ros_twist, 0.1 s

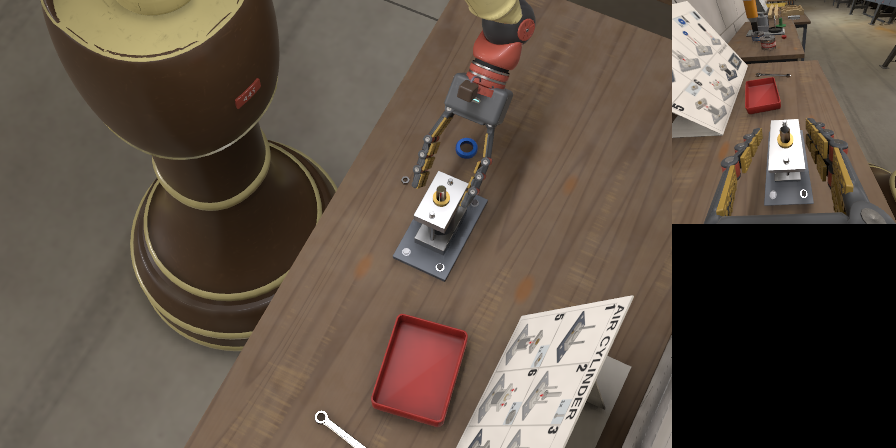R 594 62 150, 18 -78 -60, -98 -22 -1, 70. Camera 1104 -602 1767, -34 28 -90, 75 66 -8

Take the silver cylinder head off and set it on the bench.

twist: {linear: {x: -0.005, y: -0.002, z: -0.046}, angular: {x: 0.00, y: 0.00, z: 0.00}}
gripper: {position: 0.070}
